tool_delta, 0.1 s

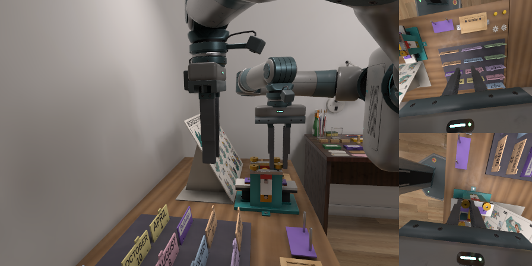R 217 220 695, 0 100 0, -98 0 21, 25. L 18 126 475, 0 100 1, -22 1 -98, 33. Camera 363, -1 17 98, 100 3 0

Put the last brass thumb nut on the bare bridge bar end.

R500500504500500534476 L500500500
